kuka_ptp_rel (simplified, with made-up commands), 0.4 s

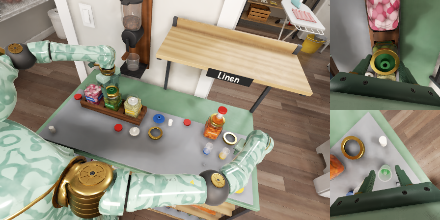R joints 82 75 -77 46 114 -79 18, 478 -726 66, 24 -12 -96, -42 -91 1, 56. L joints 115 -2 -110 59 141 -96 158, 576 -23 154, 1 -1 -100, 95 -30 1, 73. Torso joints 257. Base. Camera -9 -401 802, 65 10 -75, 27 -96 11

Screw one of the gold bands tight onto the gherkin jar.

R: PTP_REL {A1 -0.09, A2 0.13, A3 -0.02, A4 0.26, A5 -0.03, A6 0.12, A7 0.10}
L: PTP_REL {A1 -2.00, A2 0.76, A3 3.75, A4 -0.02, A5 -2.57, A6 -2.74, A7 -15.03}
L: GRIP(62.8)
